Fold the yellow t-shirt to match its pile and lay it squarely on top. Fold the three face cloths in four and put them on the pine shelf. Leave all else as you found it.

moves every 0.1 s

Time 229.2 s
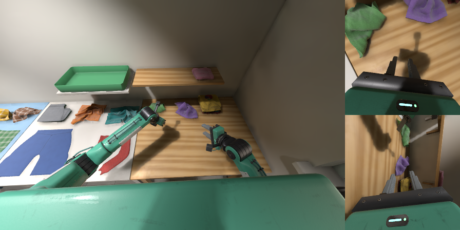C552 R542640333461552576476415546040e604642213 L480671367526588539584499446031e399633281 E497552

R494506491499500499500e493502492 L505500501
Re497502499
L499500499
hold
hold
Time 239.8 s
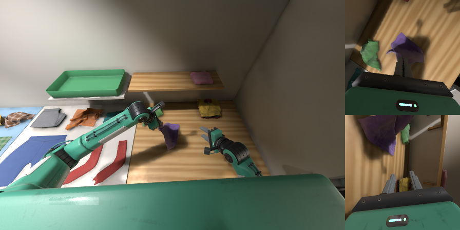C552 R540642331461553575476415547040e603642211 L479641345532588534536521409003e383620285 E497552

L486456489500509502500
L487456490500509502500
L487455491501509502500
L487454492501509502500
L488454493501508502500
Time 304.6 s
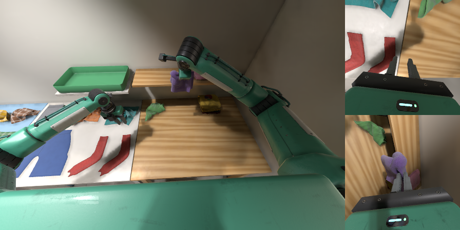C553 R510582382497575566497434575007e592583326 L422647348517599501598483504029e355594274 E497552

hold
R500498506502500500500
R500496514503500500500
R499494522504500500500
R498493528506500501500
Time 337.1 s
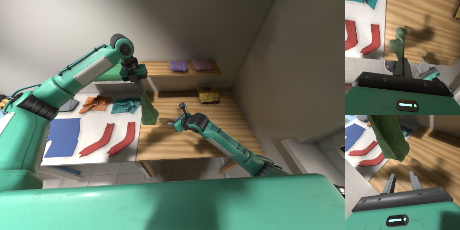C553 R497642348445567550567500574040e600638274 L458599367514599501599486505002e380572311 E497552

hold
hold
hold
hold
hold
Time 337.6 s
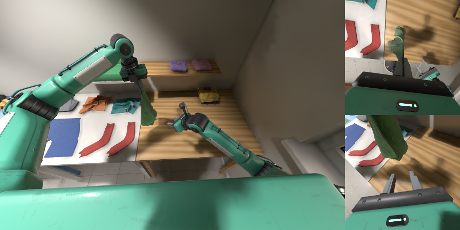C553 R497642348445567550567500574040e600638274 L458599367514599501599486505002e380572311 E497552

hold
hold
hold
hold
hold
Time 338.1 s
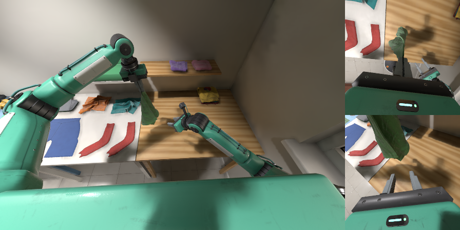C553 R497642348445567550567500574040e600638274 L458599367514599501599486505002e380572311 E497552

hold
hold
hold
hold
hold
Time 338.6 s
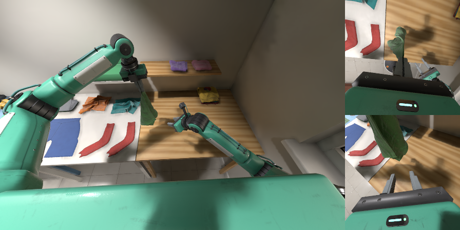C553 R497642348445567550567500574040e600638274 L458599367514599501599486505002e380572311 E497552

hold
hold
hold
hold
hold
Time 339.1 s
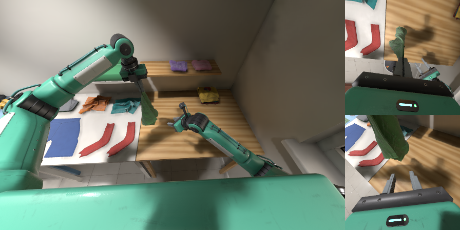C553 R497642348445567550567500574040e600638274 L458599367514599501599486505002e380572311 E497552

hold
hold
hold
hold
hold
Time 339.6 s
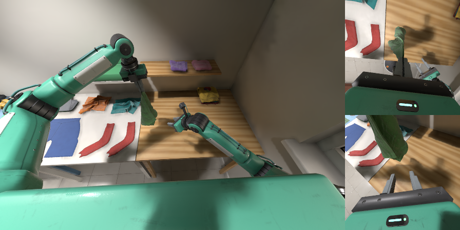C553 R497642348445567550567500574040e600638274 L458599367514599501599486505002e380572311 E497552

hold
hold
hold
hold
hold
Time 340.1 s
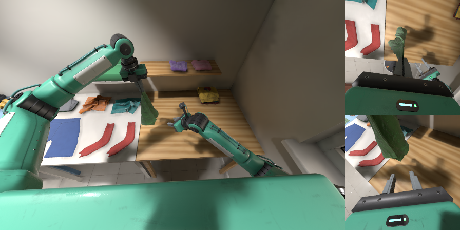C553 R497642348445567550567500574040e600638274 L458599367514599501599486505002e380572311 E497552

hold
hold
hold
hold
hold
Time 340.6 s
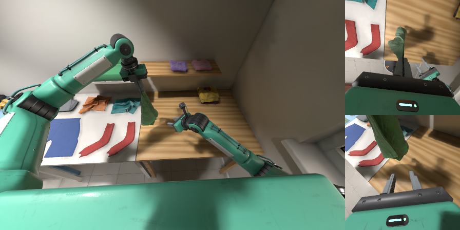C553 R497642348445567550567500574040e600638274 L458599367514599501599486505002e380572311 E497552

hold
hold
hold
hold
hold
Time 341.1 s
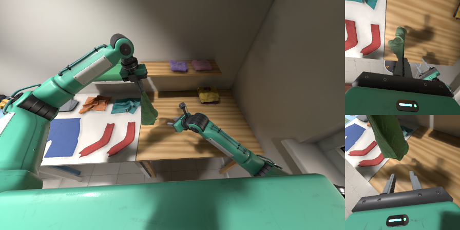C553 R497642348445567550567500574040e600638274 L458599367514599501599486505002e380572311 E497552

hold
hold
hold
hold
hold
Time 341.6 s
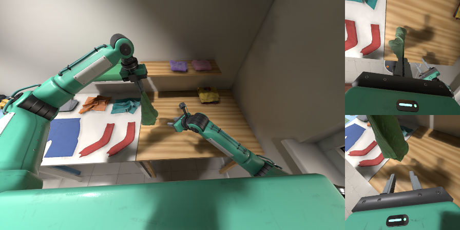C553 R497642348445567550567500574040e600638274 L458599367514599501599486505002e380572311 E497552

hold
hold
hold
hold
R500500501501496501500
R500500504501492502500
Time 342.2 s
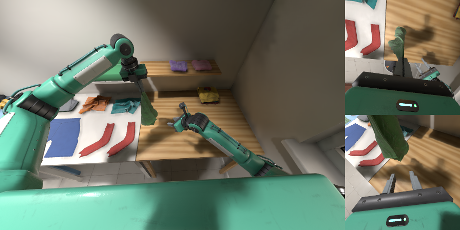C553 R497642348444567549566500575040e601637274 L458599367514599501599486505002e380572312 E497552

R499501508502488504500
R498502510502485505500
R498502510502484506500
R498502510503483506500
R498502510503483506500
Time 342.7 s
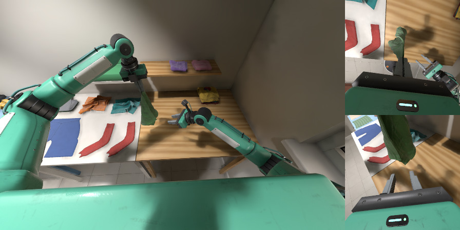C553 R496643353426559533543502590040e609630280 L458599367514599501599486505002e380572311 E497552

R497502509503484505500
R496503509502484505500
R495503509502483506497
R495503509502483506500
R494503509502484506500
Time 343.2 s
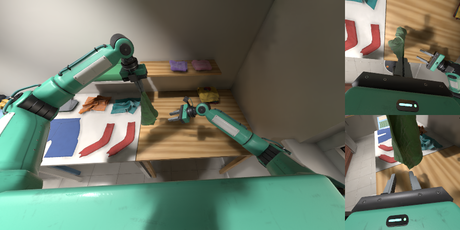C553 R494646359414550510513501599037e607626288 L458599367514599501599486505002e380572311 E497552

R492503508501484506500
R491503508500483506500
R489504508499483506500
R487505508499483505500
R486505507499483505500
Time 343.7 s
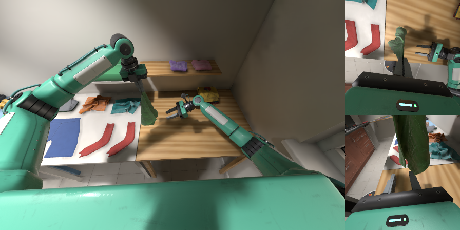C553 R489648364410540485485502599037e592626298 L458599366514599501599486505002e380572311 E497552

R485505506499484506500
R485505506499485506500
R486504505500487504500
R489503503500490503500
R493502501500493502500
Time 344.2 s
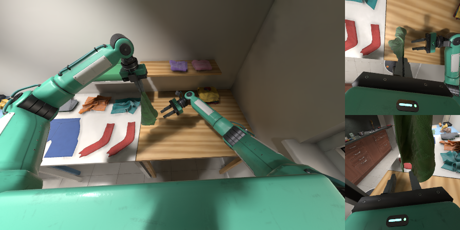C553 R481651368414530458456500590037e572621309 L458599366514599501599486505002e380572311 E497552

R497500500500496501500
hold
R501500499
hold
hold
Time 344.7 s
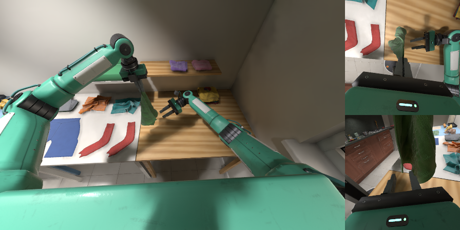C553 R480651368416529455453500588037e569620311 L458599366514599501599486505002e380572311 E497552

R497500497
R494501494
R489502492
R486503490500500500497
R485504490
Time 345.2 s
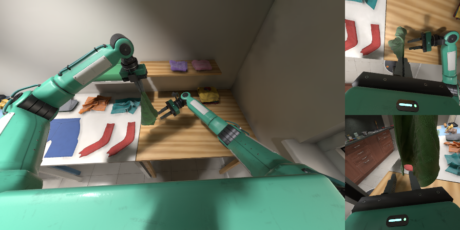C553 R476653365416529455453500588034e567621310 L458599366514599501599486505002e380572311 E497552

R486505490
R487504491e493501500
R488504491e494500500
R491502493
R494501494500500500497
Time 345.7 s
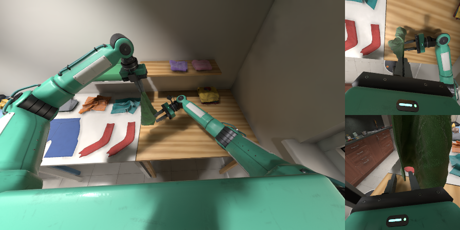C553 R469655362416529455453500588034e565623308 L458599366514599501599486505002e380572311 E497552

R497500496
hold
R501499499
R501499499500500500491
R501499499
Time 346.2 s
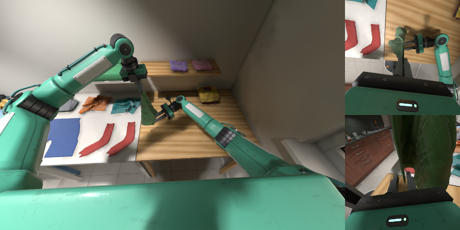C553 R468656361416530455453500588022e564623308 L458599366514599501599486505002e380572311 E497552

hold
hold
R501499499500500500490
hold
hold
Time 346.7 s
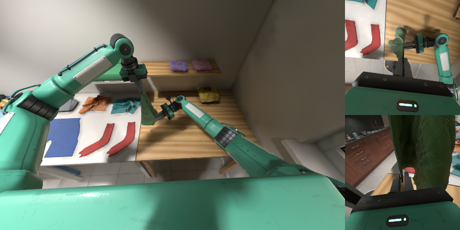C553 R468656361416530455453500588012e564623308 L458599366514599501599486505002e380572311 E497552

hold
R501498498500500500488
hold
R501499499
hold
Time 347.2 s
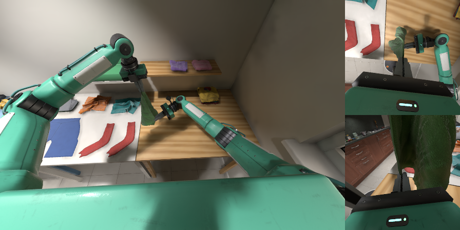C553 R468656361416530455453501588002e564623308 L458599366514599501599486505002e380572311 E497552

hold
hold
hold
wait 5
R501499498
hold
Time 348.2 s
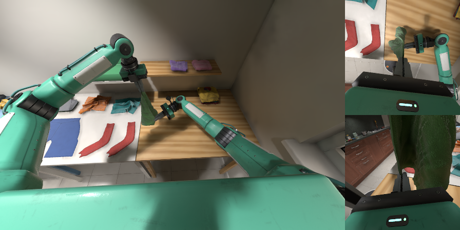C553 R468656361416530455453500588002e564623308 L458599366514599501599486505002e380572311 E497552

hold
hold
hold
R501498498500501500500
R503496495499503498500 L503497500
R505494492498506496500 L505496502499500500500
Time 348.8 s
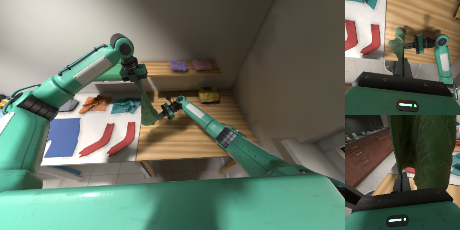C553 R468655360415530457455502589002e566624307 L459599366514599501599486505002e381572311 E497552

R508490488496510494500 L508494504
R510488485495513492500 L510493505499501500500
R511487483495513491500 L511494504498501501500e513493509
R511487483494513491500 L512496504e512489509
R511487483494514490500 L512497505499500500500e511489508
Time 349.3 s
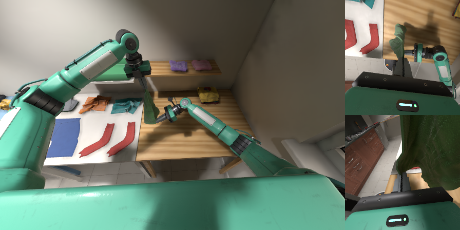C553 R472650354413539471474513596002e584628300 L463597369513599498599487505002e386569315 E497552

R511488483494514490500 L511498505498500500500e512491508
R511488483494514491500 L511498504e513494508
R512489483494513491500 L512500503499500500500e513498507
R512489483494513491500 L513499503499500500500
R512489483494514490500 L513499502498501500500
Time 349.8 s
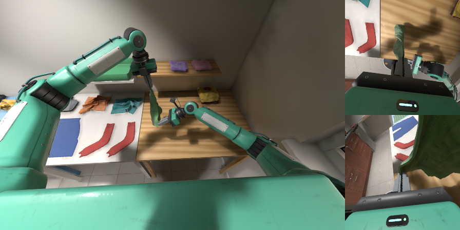C553 R479644344416554490505526596002e599624296 L470596372513599495599487506002e392566319 E497552

R512490483494514490500 L513500501498501500500
R513490483494514490500 L514502500
R514490482494513490500 L514503500499500500500
R514489482494514490500 L515504500498500500500
R514490483494514490500 L516505500498500500500
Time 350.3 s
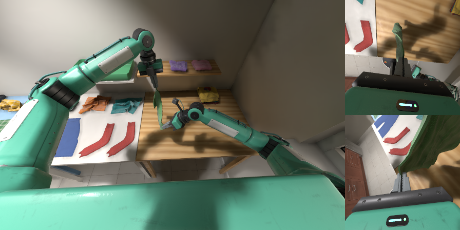C553 R486639336427568504535532588002e608620295 L477598373513599491599488506002e399566322 E497552

R514490483494514490500 L516506499498501500500
R514490483494514491500 L516506499
R514489483494514490500 L516507498499500500500
R514489485494514490500 L516507497498500500500
R514489485494514490500 L516508498
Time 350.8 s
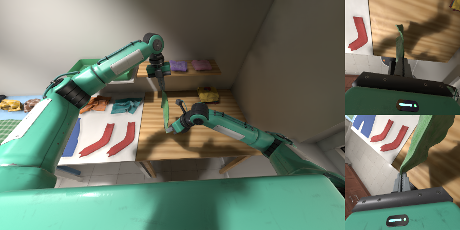C553 R494633327443581513562532572002e609618296 L486602373513598487599488506002e407568325 E497552

R514490486494514490500 L516508498499501500500
R513491486494514490500 L516509497498500500500
R513491486494513490500e492493513 L516509497498500500500
R513491487495513490500 L516510497
R513491487495514490500 L516512497499501500500e516503503
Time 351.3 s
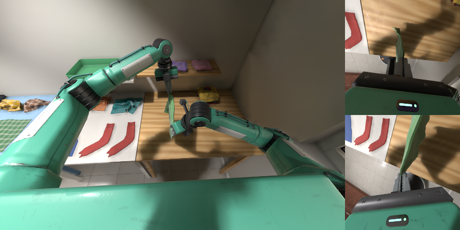C553 R500629321460590516581527552002e606615301 L494606373512598484599488506002e415571326 E497552

R512492487494514490500 L515513496498501500500e516503503
R512493488494514489500e490489516 L515513496498500500500
R512493490494514489500e493480520 L515514497499500500500
R513493491494513490500e496477519 L515515496499500500500
R513494490494513490500e496478518 L515515495498500500500
